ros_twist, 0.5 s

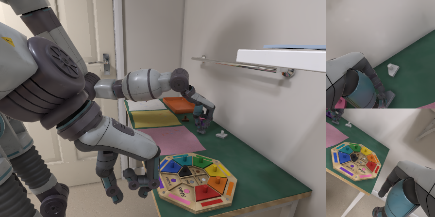R 331 -342 861, -1 1 -100, 100 -1 -1, 14, tips 22 33 153, 23 82 155, 9 54 93. L 725 81 783, 4 0 -100, -100 0 -4, 0, tips 21 -42 153, 25 -69 155, 9 -55 79. Base. Camera 301 -633 1128, 28 91 -31, 96 -29 3

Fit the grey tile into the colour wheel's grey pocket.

right_twist: {linear: {x: 0.000, y: 0.000, z: 0.000}, angular: {x: 0.00, y: 0.00, z: 0.00}}
right_gripper: {position: 0.014}
right_thumb: {thumb_x: 0.000, thumb_y: 0.000, thumb_z: 0.000}
right_index: {index_x: 0.000, index_y: 0.000, index_z: 0.000}
right_middle: {middle_x: 0.000, middle_y: 0.000, middle_z: 0.000}
left_twist: {linear: {x: -0.035, y: -0.054, z: 0.066}, angular: {x: -0.03, y: -0.01, z: -0.36}}
left_gripper: {position: 0.000}
left_thumb: {thumb_x: 0.000, thumb_y: 0.000, thumb_z: 0.000}
left_index: {index_x: 0.000, index_y: 0.000, index_z: 0.000}
left_middle: {middle_x: 0.000, middle_y: 0.000, middle_z: 0.000}
cmd_vel: {linear: {x: 0.000, y: 0.000}, angular: {z: 0.000}}
